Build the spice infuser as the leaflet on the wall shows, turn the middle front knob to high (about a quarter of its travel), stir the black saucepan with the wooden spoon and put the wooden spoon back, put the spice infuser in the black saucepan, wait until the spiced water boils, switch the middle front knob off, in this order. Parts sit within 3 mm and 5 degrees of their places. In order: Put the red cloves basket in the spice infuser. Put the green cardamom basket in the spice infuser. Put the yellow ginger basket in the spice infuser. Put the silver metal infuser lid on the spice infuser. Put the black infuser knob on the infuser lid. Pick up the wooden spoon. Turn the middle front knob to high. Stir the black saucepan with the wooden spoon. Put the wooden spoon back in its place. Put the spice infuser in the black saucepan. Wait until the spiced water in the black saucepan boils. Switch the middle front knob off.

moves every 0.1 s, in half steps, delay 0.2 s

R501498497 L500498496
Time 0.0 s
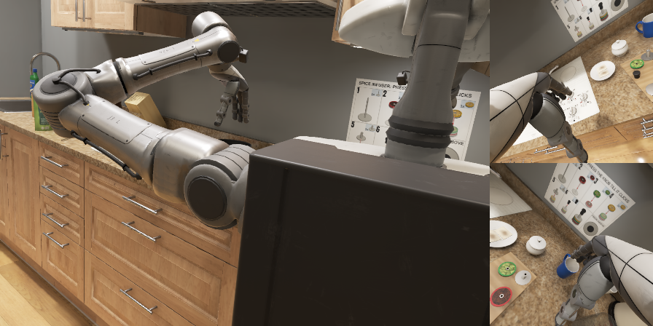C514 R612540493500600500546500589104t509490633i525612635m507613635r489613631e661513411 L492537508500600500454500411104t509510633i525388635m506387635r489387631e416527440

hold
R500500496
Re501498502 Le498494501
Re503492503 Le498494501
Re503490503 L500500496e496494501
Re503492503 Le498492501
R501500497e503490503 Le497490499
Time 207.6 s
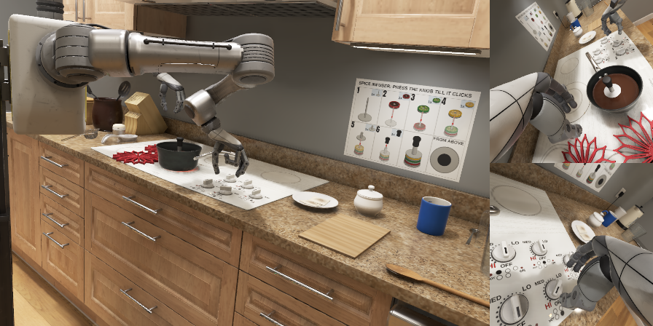C514 R491587563500600500600500501051t513517634i526584635m507584635r489543571e500498493 L424554662500600500403500525032t515473634i525425635m507425635r488425632e313491667

hold
hold
hold
hold
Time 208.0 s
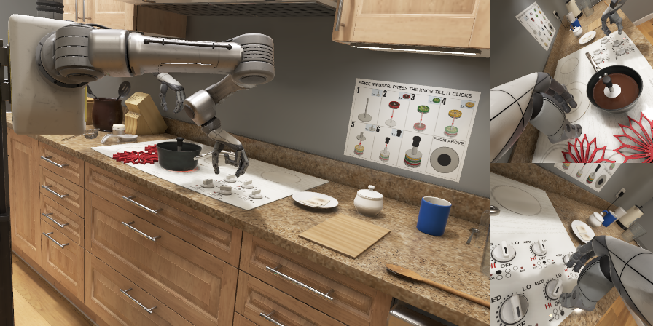C514 R491587563500600500600500501051t513517634i526584635m507584635r489543571e500498493 L424554662500600500403500525032t515473634i525425635m507425635r488425632e313491667

hold
hold
hold
hold
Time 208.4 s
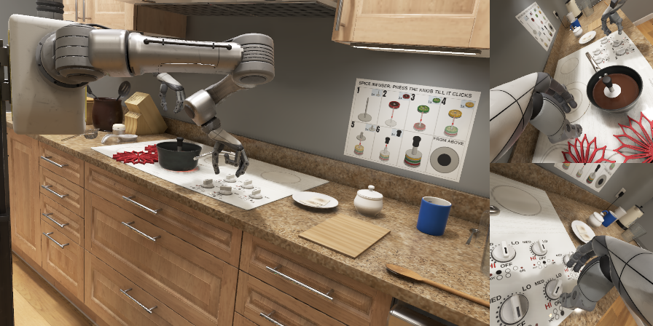C514 R491587563500600500600500501051t513517634i526584635m507584635r489543571e500498493 L424554662500600500403500525032t515473634i525425635m507425635r488425632e313491667

hold
hold
hold
hold
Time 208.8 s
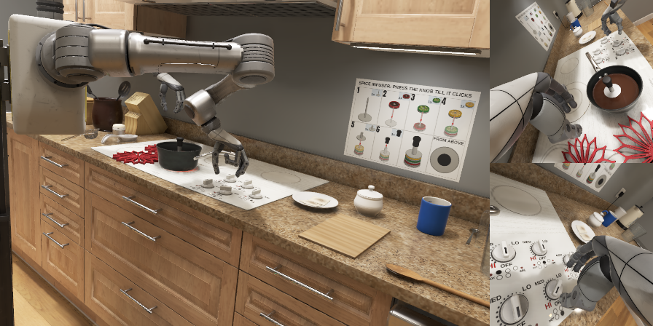C514 R491587563500600500600500501051t513517634i526584635m507584635r489543571e500498493 L424554662500600500403500525032t515473634i525425635m507425635r488425632e313491667

hold
hold
hold
hold
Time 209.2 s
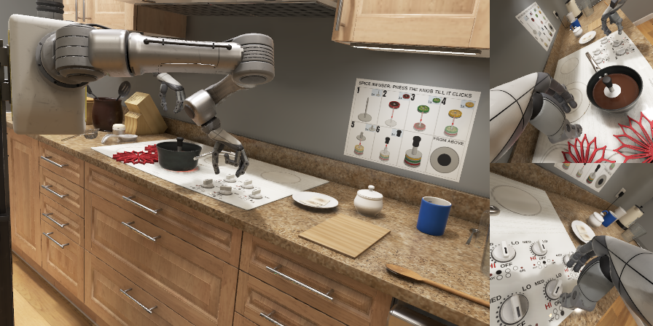C514 R491587563500600500600500501051t513517634i526584635m507584635r489543571e500498493 L424554662500600500403500525032t515473634i525425635m507425635r488425632e313491667

hold
hold
hold
hold
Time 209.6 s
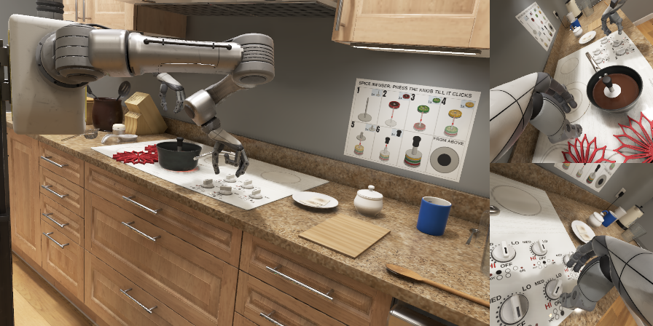C514 R491587563500600500600500501051t513517634i526584635m507584635r489543571e500498493 L424554662500600500403500525032t515473634i525425635m507425635r488425632e313491667

hold
hold
hold
hold
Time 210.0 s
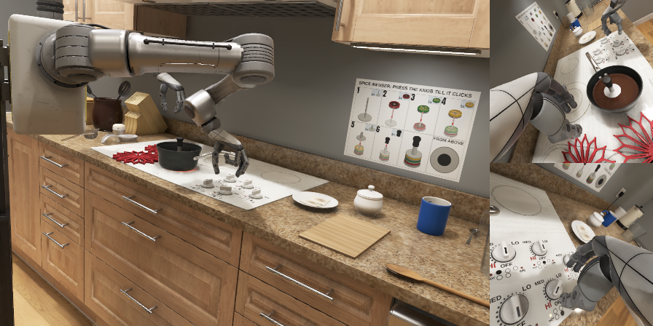C514 R491587563500600500600500501051t513517634i526584635m507584635r489543571e500498493 L424554662500600500403500525032t515473634i525425635m507425635r488425632e313491667

hold
hold
hold
hold
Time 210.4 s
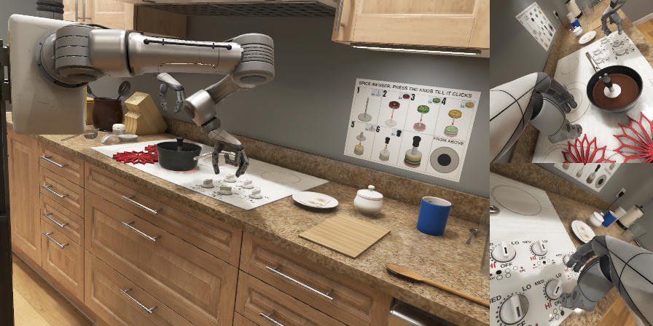C514 R491587563500600500600500501051t513517634i526584635m507584635r489543571e500498493 L424554662500600500403500525032t515473634i525425635m507425635r488425632e313491667

hold
hold
hold
hold
